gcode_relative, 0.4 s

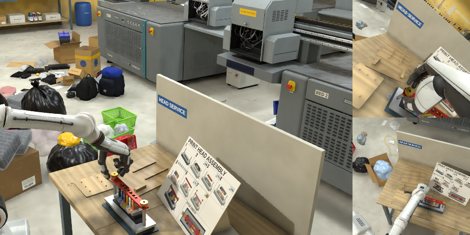R 544 97 152, 0 0 -100, 97 26 0, 38, tips 21 37 176, 34 96 178, 9 96 178, -14 58 91, -30 55 82. Base. Camera 229 -1426 1055, 33 86 -39, 94 -35 3

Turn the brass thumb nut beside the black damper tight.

G91 G1 X-7.4 Y-19.7 Z-0.7 A0.0 B0.0 C0.0 S38.2
M100 (ring) 0.0 -0.9 2.3
M100 (little) -0.4 0.0 0.9
